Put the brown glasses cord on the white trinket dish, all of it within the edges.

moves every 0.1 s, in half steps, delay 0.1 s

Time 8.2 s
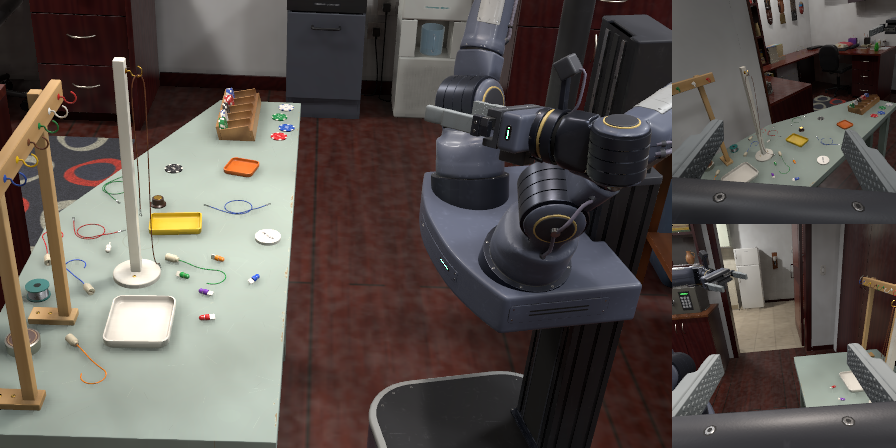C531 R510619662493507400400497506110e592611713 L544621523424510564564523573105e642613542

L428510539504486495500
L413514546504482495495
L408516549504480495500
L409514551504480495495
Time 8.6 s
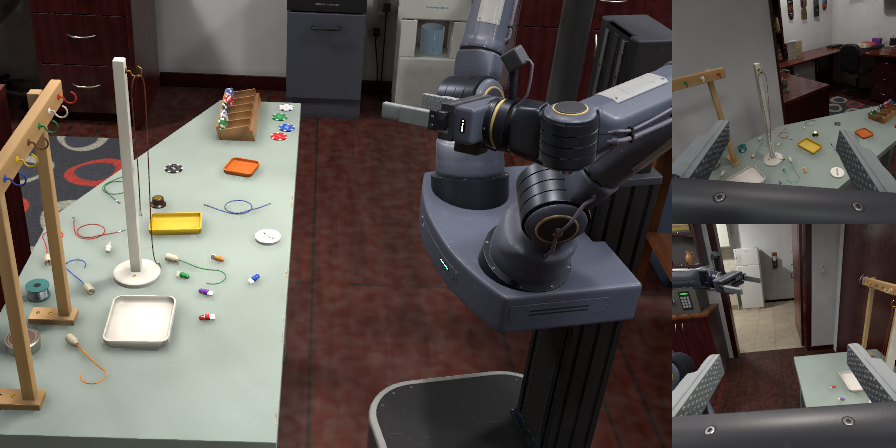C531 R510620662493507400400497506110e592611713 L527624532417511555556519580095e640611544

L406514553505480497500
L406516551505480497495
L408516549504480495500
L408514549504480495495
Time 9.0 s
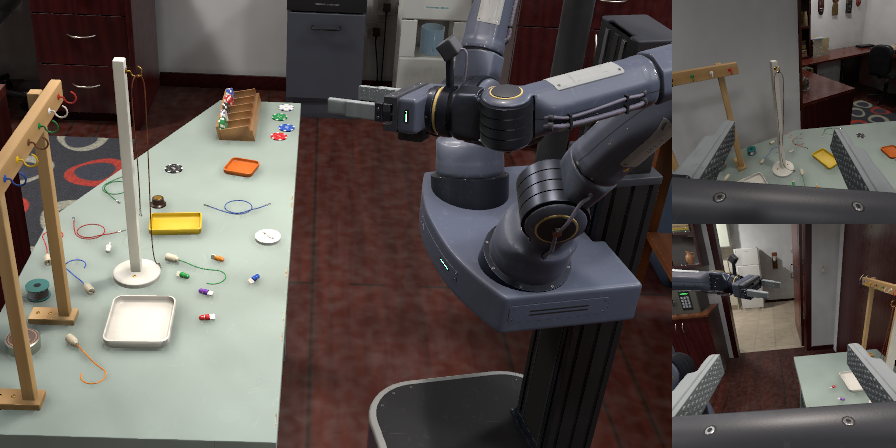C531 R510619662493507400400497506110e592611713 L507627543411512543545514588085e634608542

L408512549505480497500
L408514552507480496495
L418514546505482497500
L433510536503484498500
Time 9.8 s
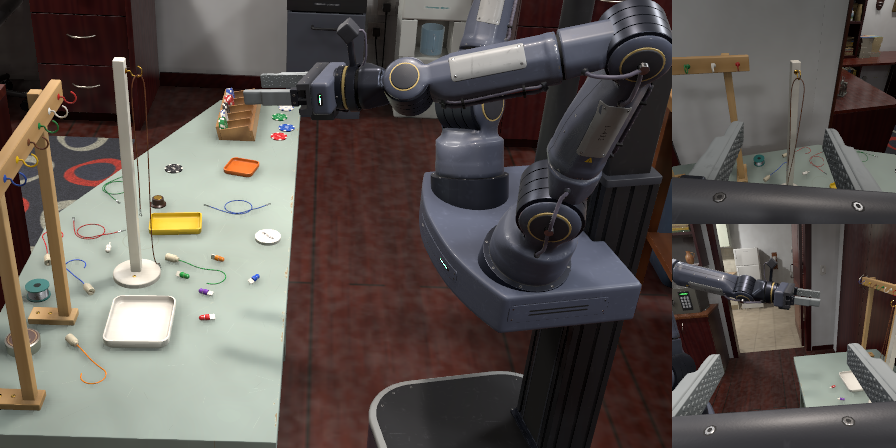C531 R510620662493507400400497506110e592611713 L475633561404515522523507597070e607601540

L459506522502490499500
L462508522501492497495e456490531
L463506519501492497500e459486550
L464504521502492499500e462486563
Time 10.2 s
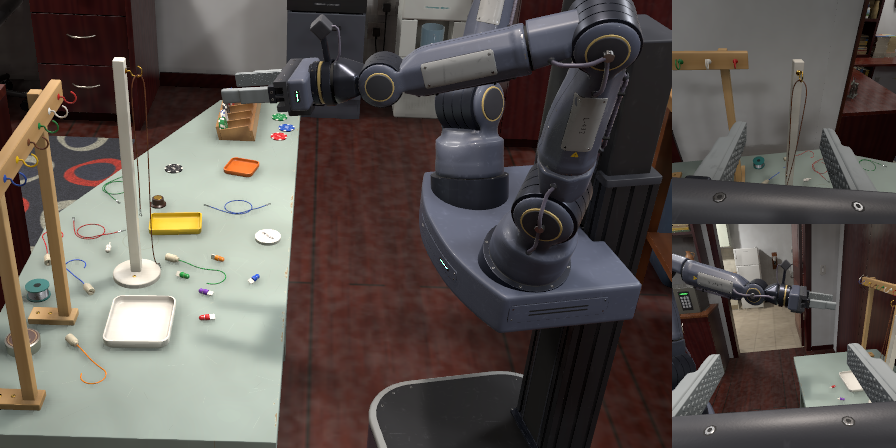C531 R510620662493507400400497506110e592611713 L465635566403517516517505598065e597599544

L465502520502490499500e464488566
L466502517502490499500e464492566
L461504520502492499495e459496574
L447508529503488498500e447502598
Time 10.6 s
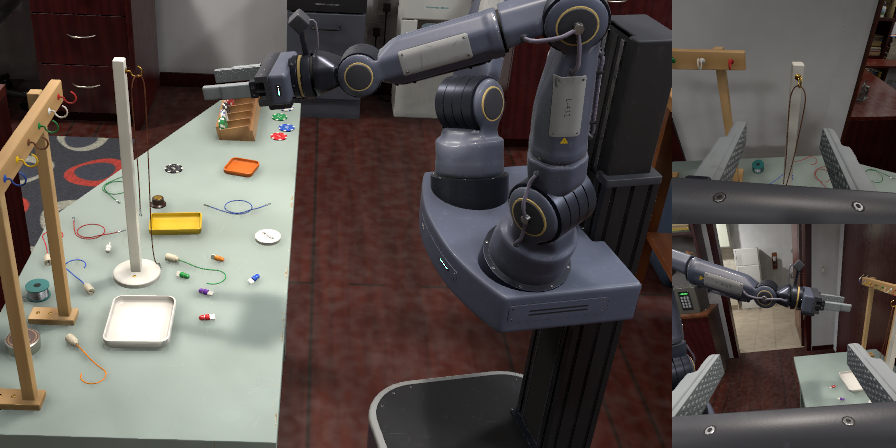C531 R510620662493507400400497506110e592611713 L457636570402518510510503599060e589597557

L437510536503486498500e438512614
L440510536503486498500e442518606
L455508526503488498497e456520580
L474504515e472516549
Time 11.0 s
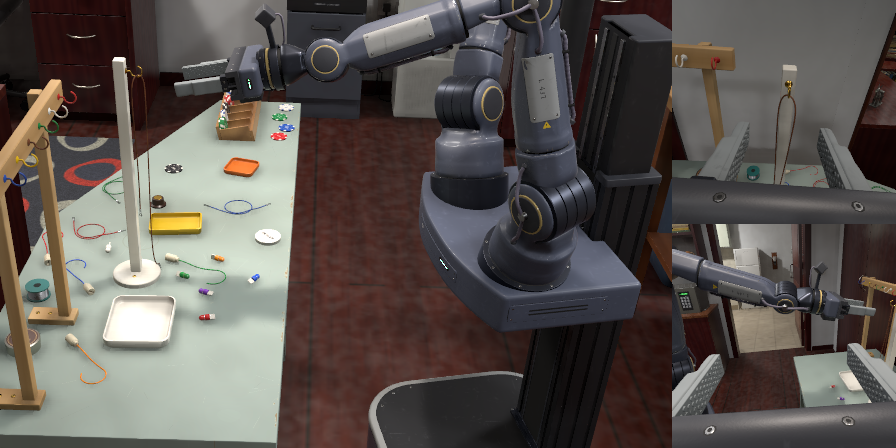C531 R510620662493507400400497506110e592611713 L444638578402520501501501600057e577599579

L484502508502496499500
L494500502
hold
hold
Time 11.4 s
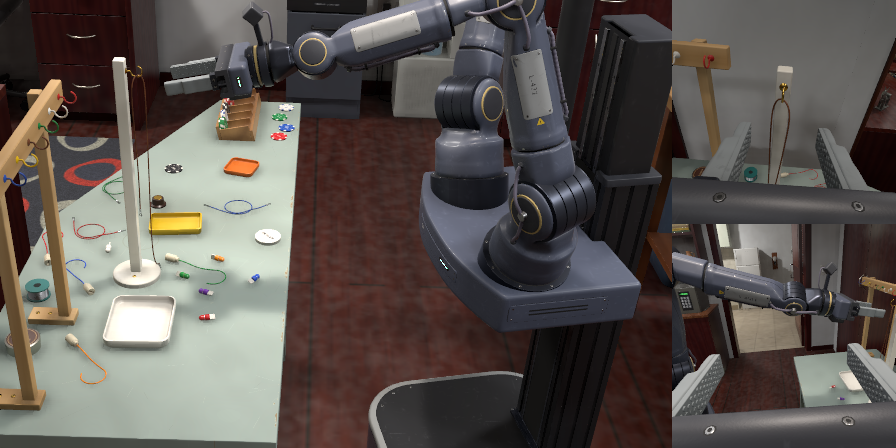C531 R510620662493507400400497506110e592611713 L441639579402521498498500600057e572602586

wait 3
L505498497
L506496494
hold
L503498498
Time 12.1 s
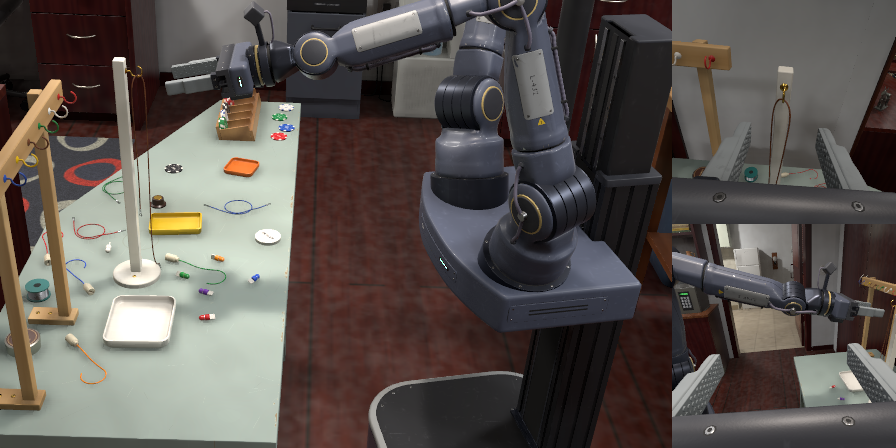C531 R510620662493507400400497506110e592611713 L441638579402521499498500600057e573601586

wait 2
L501500497
L496504498
L486510497
L477516498499500503500e470514517
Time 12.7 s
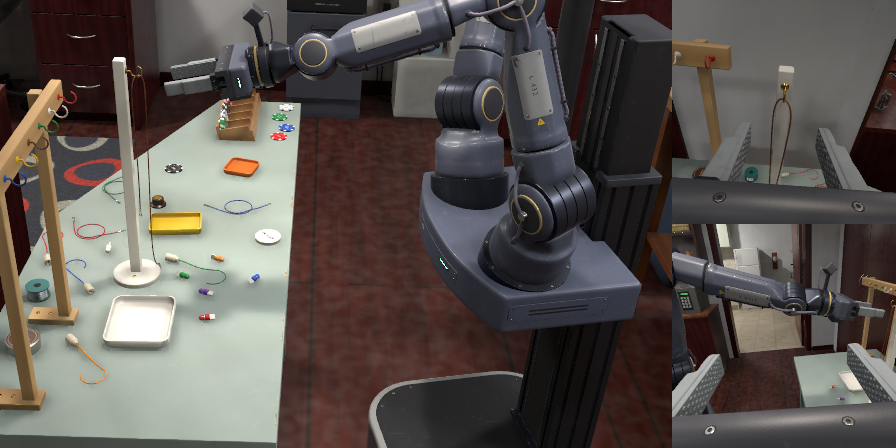C531 R510620662493507400400497506110e592611713 L441639579402521499498500600057e572602586

L469524496e461520525
L465528497e457526525
L463528495501500502500e455528522
L465526494e457528523
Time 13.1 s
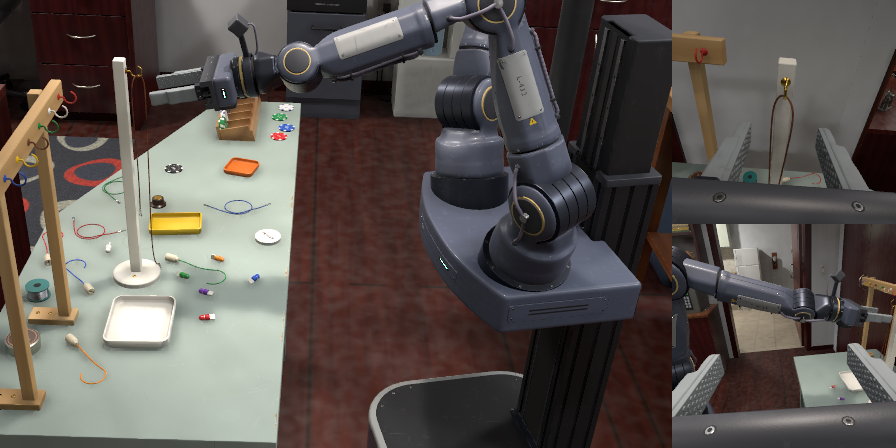C531 R510620662493507400400497506110e592611713 L434644579402520498499500600057e564606590

L473520496e465524520
L479518497499500503500
L484512498
L491506497
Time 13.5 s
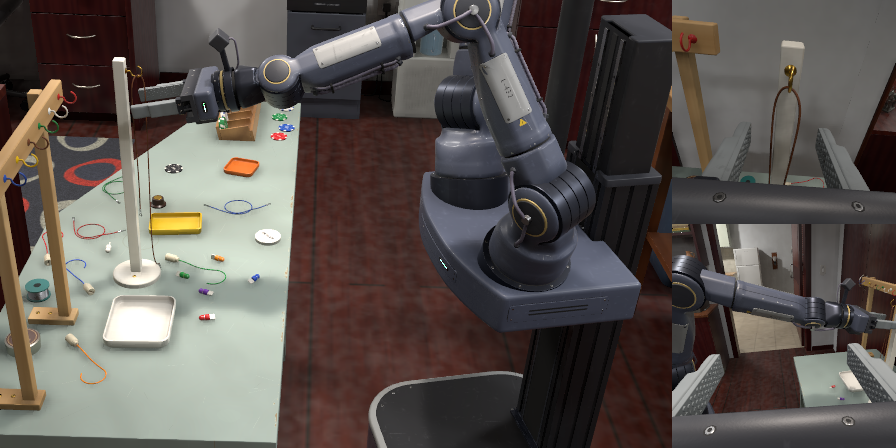C531 R510620662493507400400497506110e592611713 L427649578402519499499500600057e557611594

L498502497e493506504
Le497504507
hold
L502498499500500500460
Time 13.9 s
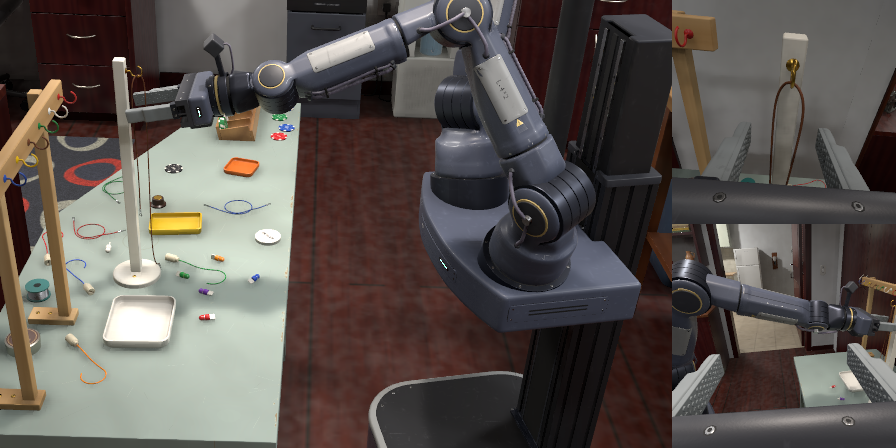C531 R510620662493507400400497506110e592611713 L425650578402519499499500600057e555613596

R503498498 L502498499500500500460
L503498498500500500460
hold
L503498498500500500460
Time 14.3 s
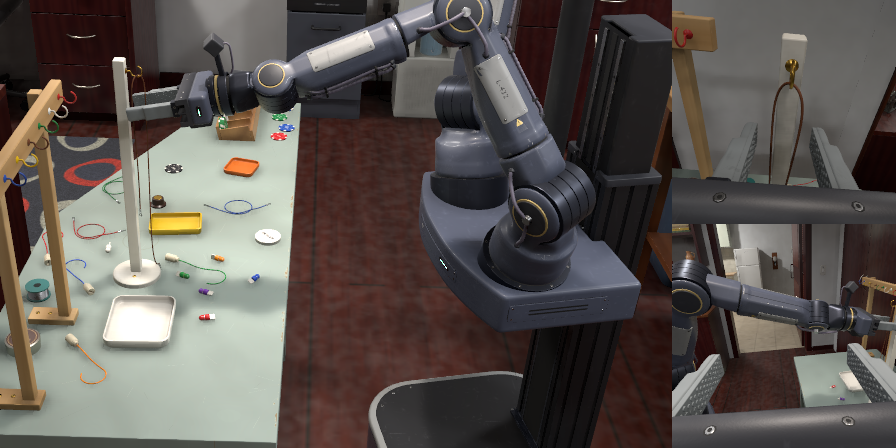C531 R510620662493507400400497506110e592611713 L425650578402519499499500600039e555613595

L502498499500500500468
hold
hold
L503498498
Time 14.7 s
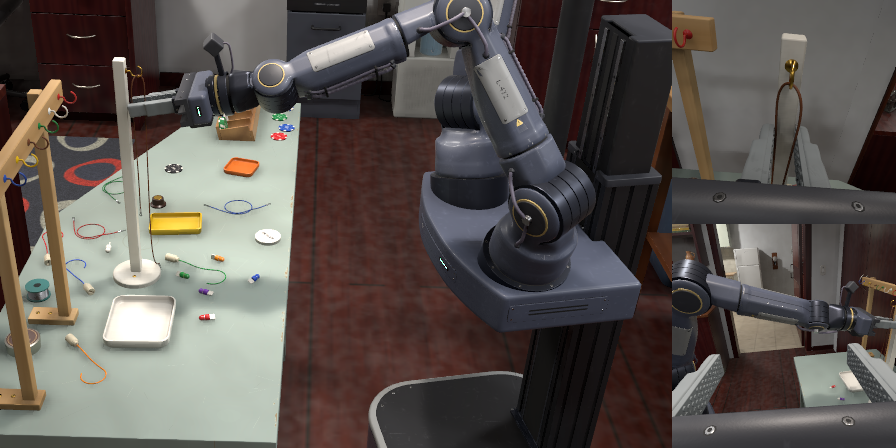C531 R510620662493507400400497506110e592611713 L425650578402519499499500600011e555613595

hold
hold
hold
hold
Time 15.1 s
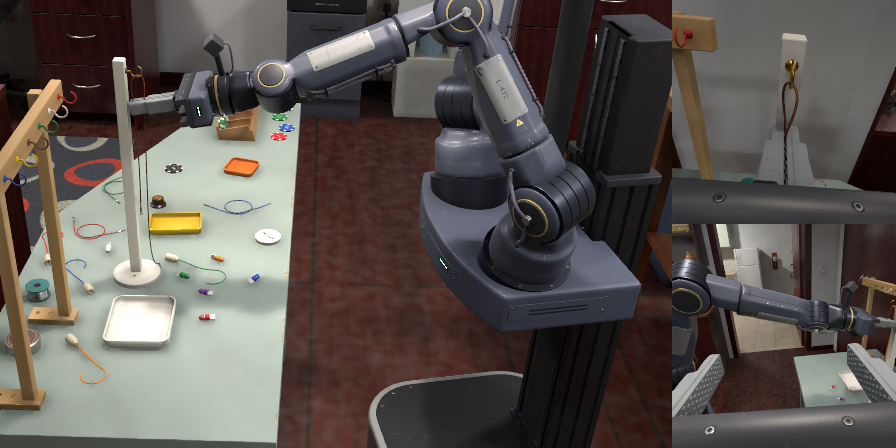C531 R510620662493507400400497506110e592611713 L425650578402519499499500600001e555613595

hold
hold
hold
hold
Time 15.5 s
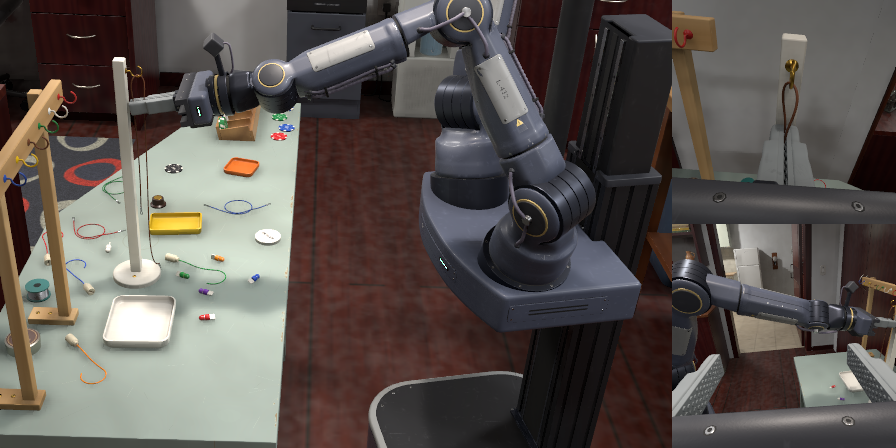C531 R510620662493507400400497506110e592611713 L425650578402519499499500600001e555612595

hold
hold
hold
hold
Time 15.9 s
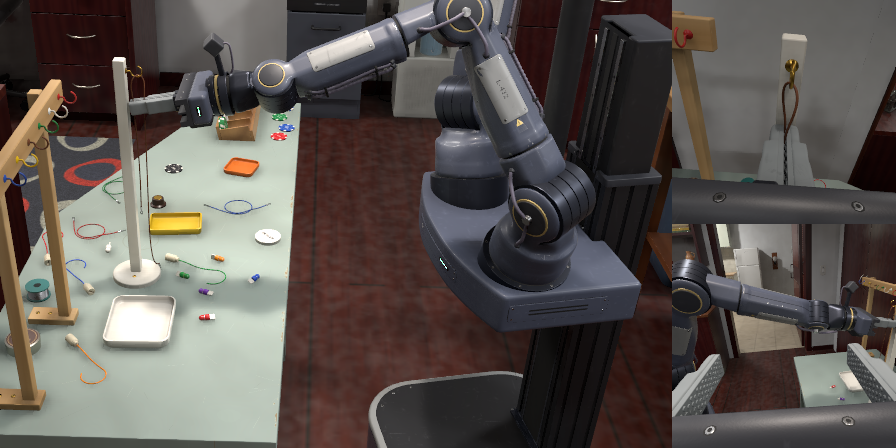C531 R510620662493507400400497506110e592611713 L425650578402519499499500600001e555612595

L503494498
L502490499e501500502
L503480501e504498500
L506474501e510492494
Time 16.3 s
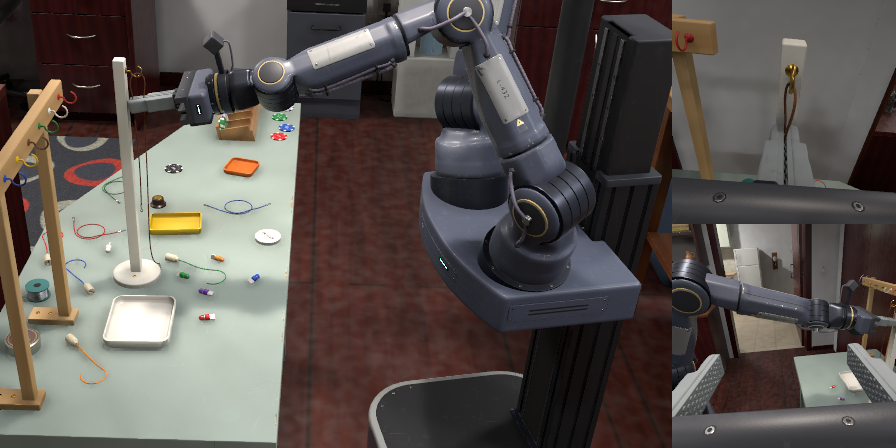C531 R510620662493507400400497506110e592611713 L425649578402519499499500600001e555612595

L509466499
L515466497
L529468493
L544474491
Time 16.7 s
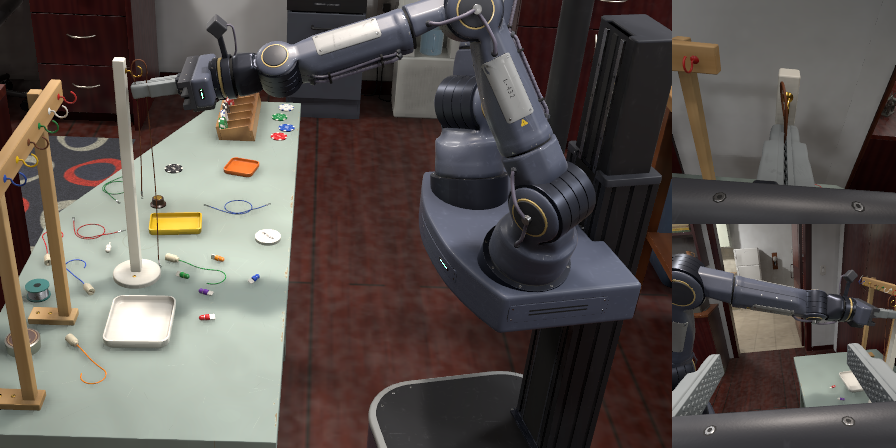C531 R510620662493507400400497506110e592611713 L427642578402519499499500600001e558609592

L552474488
L549474483
L530482481502502496500
L511488481503506493500
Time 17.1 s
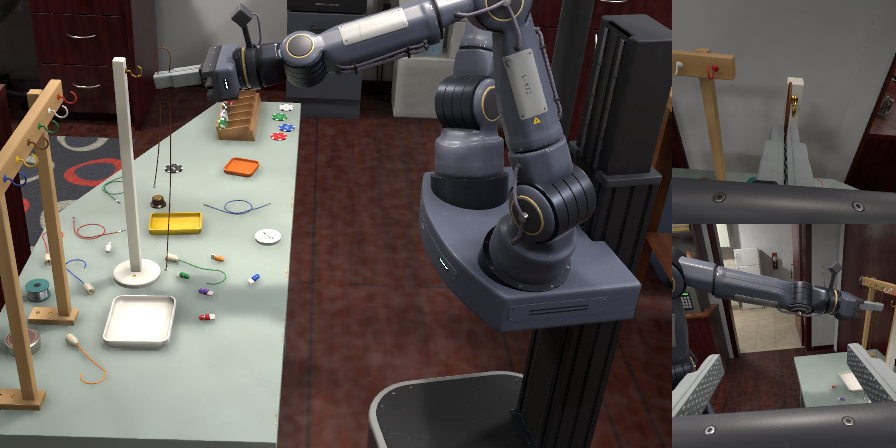C531 R510619662494507400400497506110e592611713 L437637576402519499499500600001e568604589

L501488480502506492500
L501486480502506492500
L501490483503506493500
L503484479503506493500
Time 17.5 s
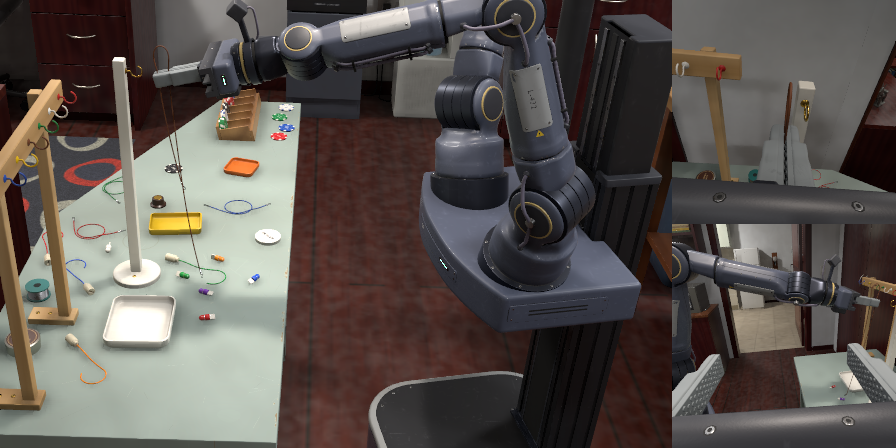C531 R510620662493507400400497506110e592611713 L437635572403525503503498600001e569601570

L500486478502506492500
L500482474503506493500
L498490478503508493500
L496492479502508492500
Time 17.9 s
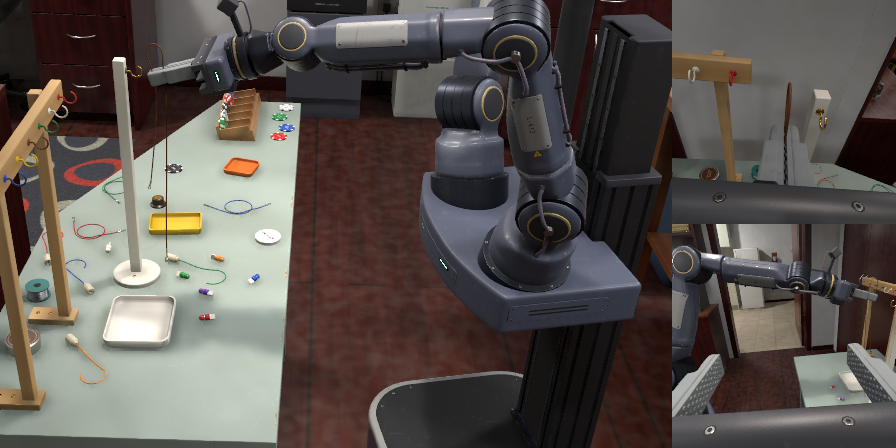C531 R510619662493507400400497506110e592611713 L436633567405530507507497600001e568603550

L494498475503510491500
L485510465504512488500
L477518457506512487500e463548436
L481518463504510488500e464548444
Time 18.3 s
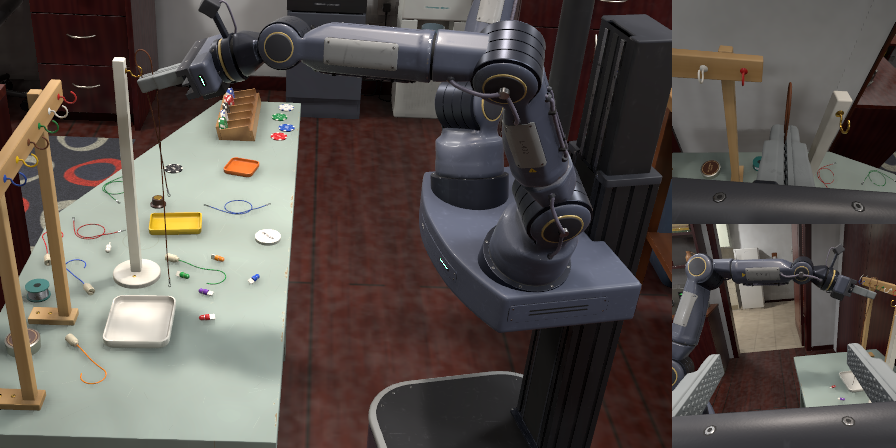C531 R510620662493507400400497506110e592611713 L433634560409538515513494599001e564610537

L488512470503508491500e473540458
L493506481e481528474
L495504489501502497500e486518485
hold
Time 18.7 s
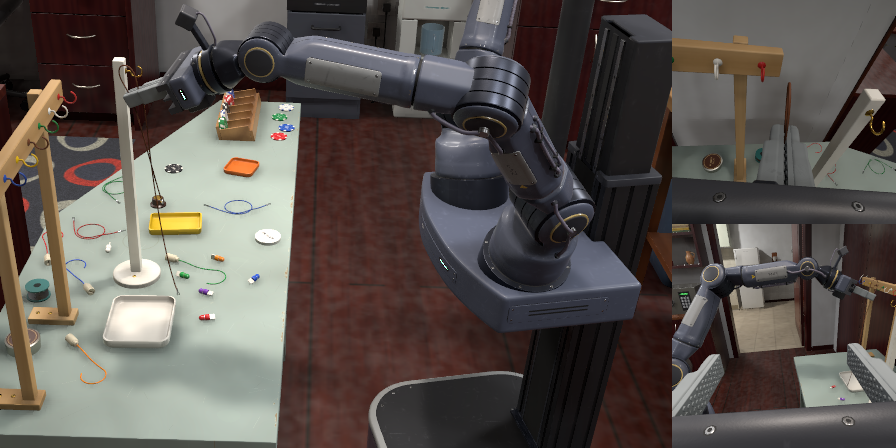C531 R510620662493507400400497506110e592611713 L430637554412543520518490598001e558618527

L502500499
hold
hold
hold
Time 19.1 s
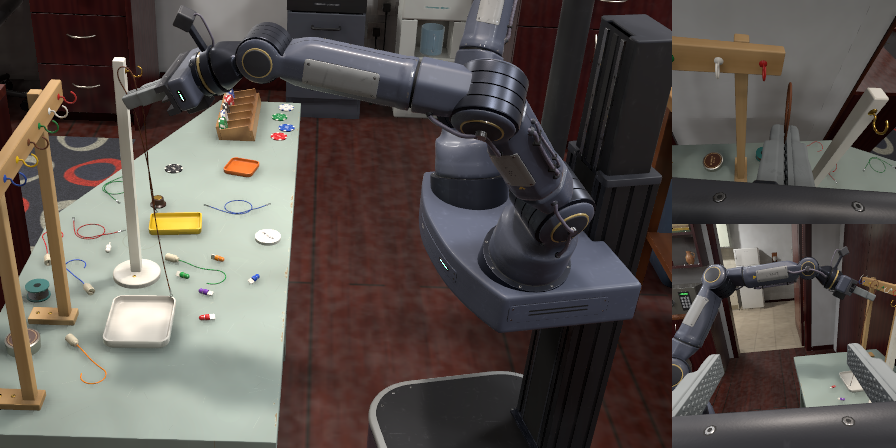C531 R510619662493507400400497506110e592611713 L430637554412544520518491598001e558619527

hold
L501498502
hold
hold
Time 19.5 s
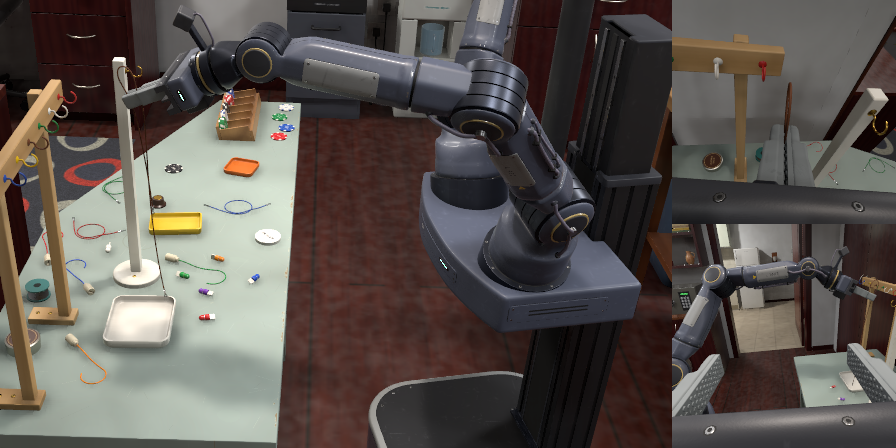C531 R510619662493507400400497506110e592611713 L430637554412544520518490598001e558619527

hold
hold
hold
hold
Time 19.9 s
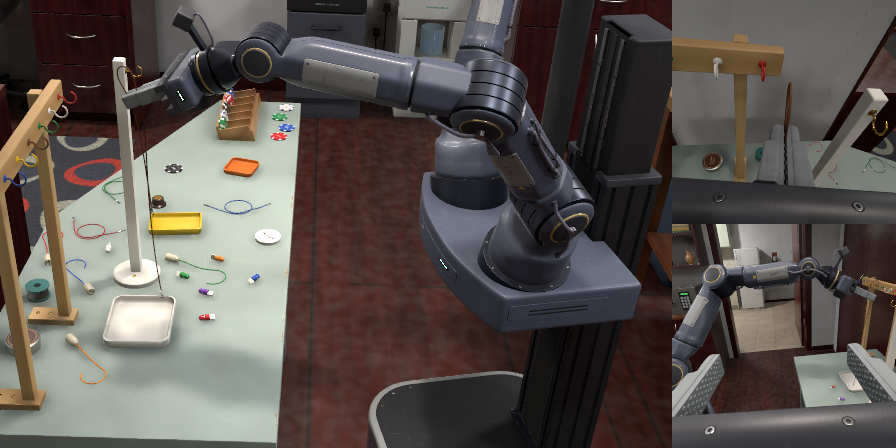C531 R510619662493507400400497506110e592611713 L430637554412544520518490598001e558619527

hold
hold
hold
hold
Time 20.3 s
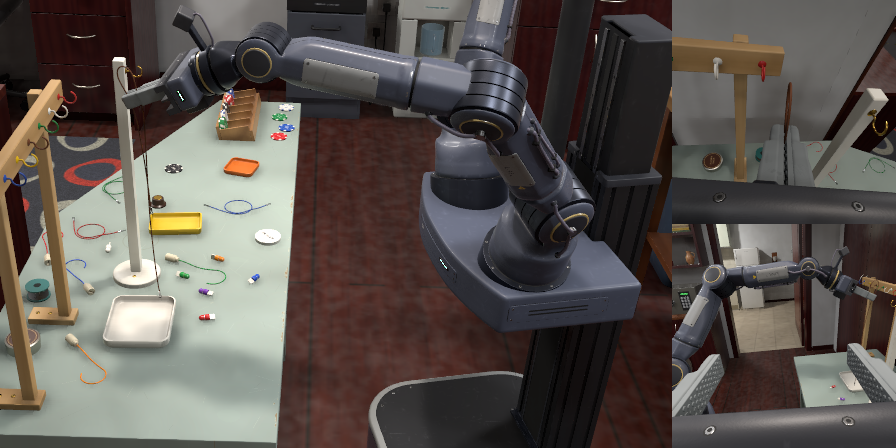C531 R510619662493507400400497506110e592611713 L430637554412544520518490598001e558619527

hold
hold
hold
hold
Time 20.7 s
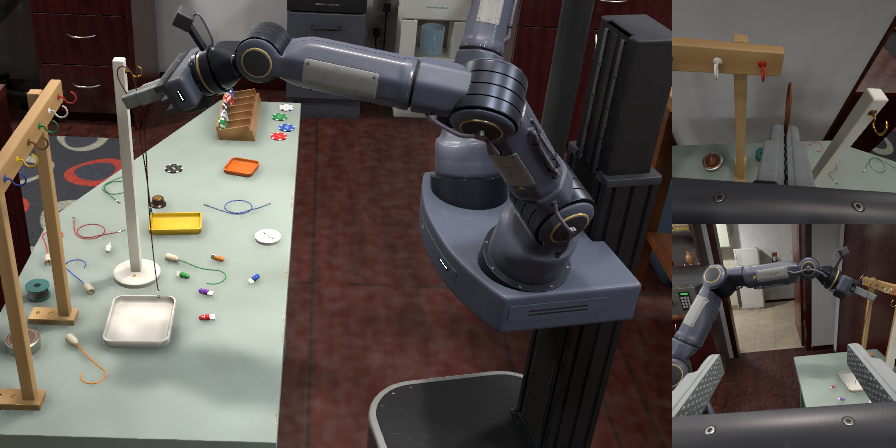C531 R510619662493507400400497506110e592611713 L430637554412544520518490598001e558619527

hold
hold
hold
hold
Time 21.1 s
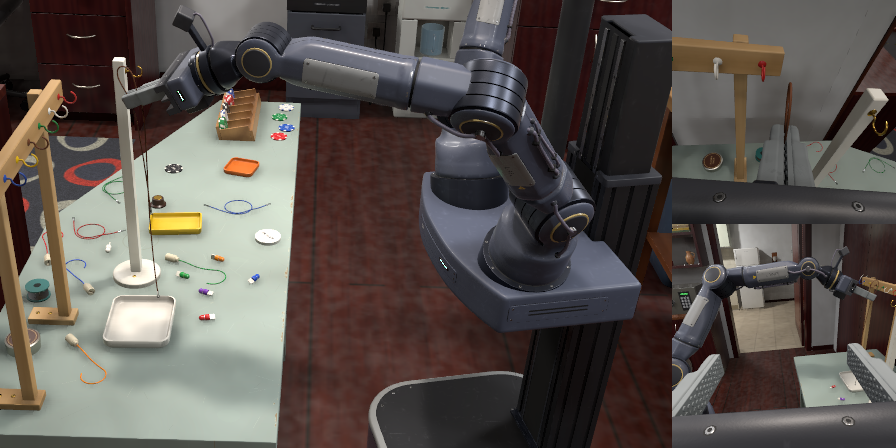C531 R510619662493507400400497506110e592611713 L430637554412544520518490598001e558619527

hold
hold
hold
hold
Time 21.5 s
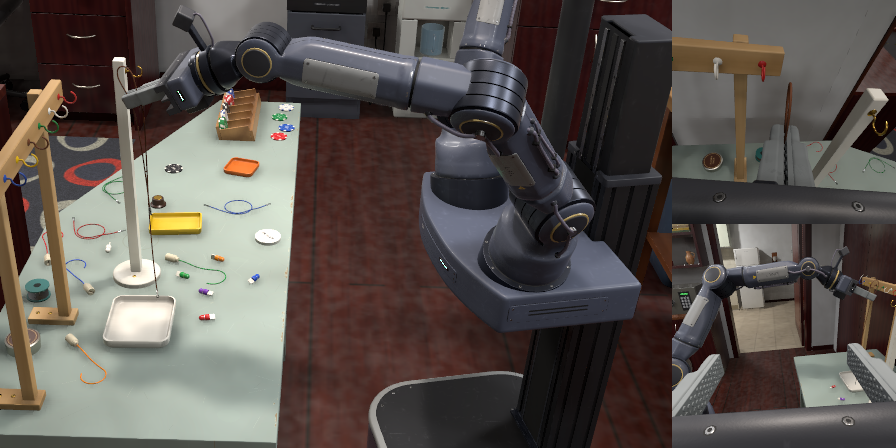C531 R510619662493507400400497506110e592611713 L430637554412544520518490598001e558619527

hold
hold
hold
hold
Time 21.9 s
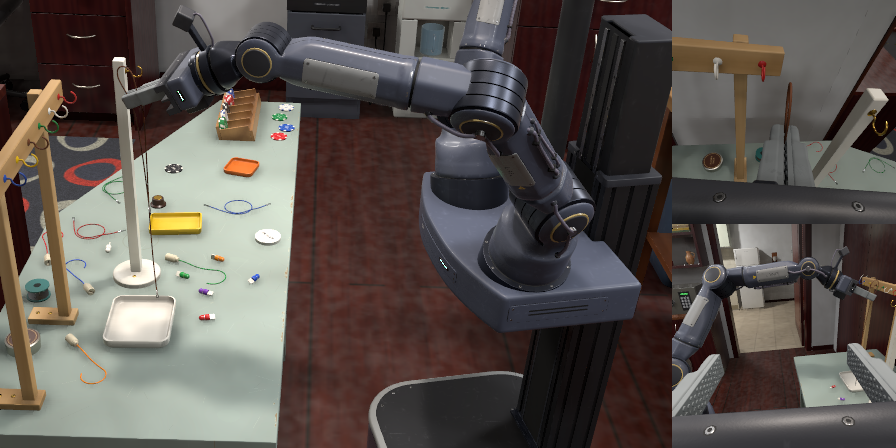C531 R510619662493507400400497506110e592611713 L430637554412544520518490598001e558619527

hold
hold
hold
hold
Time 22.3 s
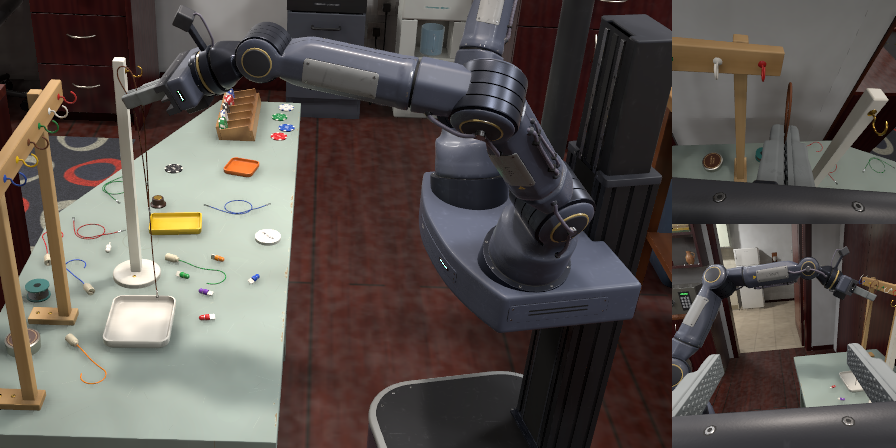C531 R510619662493507400400497506110e592611713 L430637554412544520518490598001e558619527

hold
hold
hold
hold
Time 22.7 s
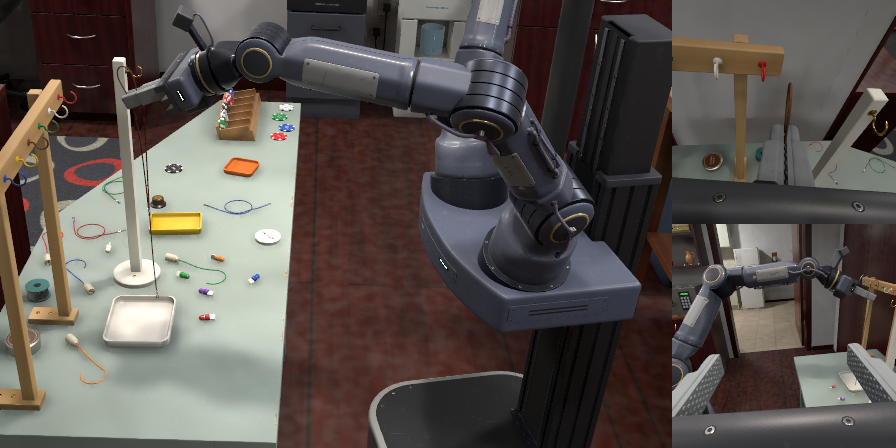C531 R510619662493507400400497506110e592611713 L430637554412544520518490598001e558619527

hold
hold
hold
hold
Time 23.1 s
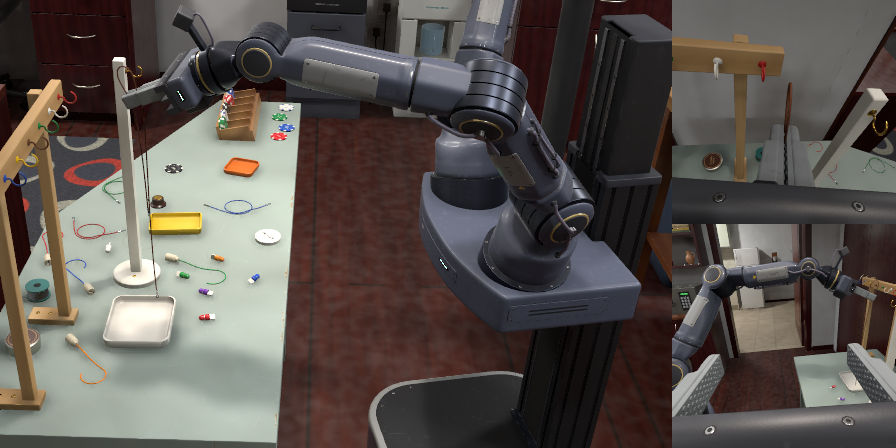C531 R510619662493507400400497506110e592611713 L430637554412544520518490598001e558619527

hold
hold
hold
hold
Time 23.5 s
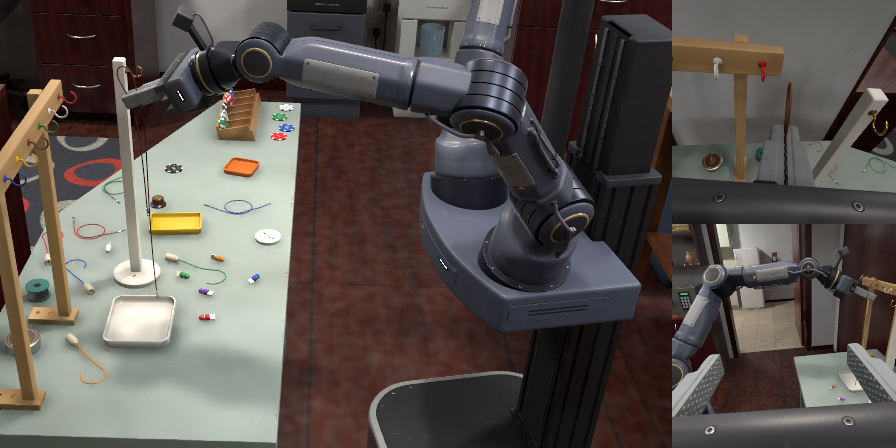C531 R510619662493507400400497506110e592611713 L430637554412544520518490598001e558619527

hold
hold
hold
hold
